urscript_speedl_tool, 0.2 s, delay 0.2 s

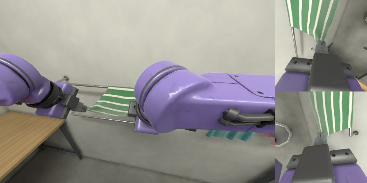R 8 230 226, -16 79 59, 14 -58 80, 2. L -214 232 272, 10 81 58, -13 59 -80, 2. Base. Head 0 30. Camera 1573, 0 50 87, 100 0 0

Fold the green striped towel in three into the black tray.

speedl(in_tool([0.000, -0.004, -0.002, 0.00, 0.00, 0.00]), a=5) # right
rq_move(254) # right
speedl(in_tool([0.000, 0.005, -0.002, -0.01, 0.02, -0.01]), a=5) # left
rq_move(255) # left
set_base([0.000, 0.000, 0.00])
set_head([0.00, 0.00])
